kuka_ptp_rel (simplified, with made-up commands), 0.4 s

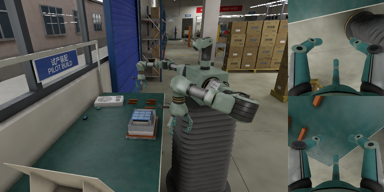R joints 101 83 -108 59 -115 104 -139, 362 -701 930, 1 5 -100, -13 -99 -5, 73, tips 0 -45 146, 38 23 147, -38 22 146. L joints 121 74 -103 132 -113 120 -70, 327 344 1047, 0 0 -100, 6 -100 0, 80, tips 0 48 146, 41 -24 146, -41 -24 146. Torso joints 358. Base. Camera 611 1108 1545, -14 -92 -36, -99 16 -3

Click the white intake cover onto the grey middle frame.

R: PTP_REL {A1 -0.01, A2 -0.11, A3 -0.01, A4 -0.01, A5 -0.03, A6 0.02, A7 0.09}
R: GRIP(72.9)
L: PTP_REL {A1 -0.08, A2 -0.02, A3 -0.07, A4 -0.20, A5 -0.05, A6 -0.06, A7 -0.16}
L: GRIP(80.1)
SET_base({forward -19.9, left -77.6, turn_left 13.62})
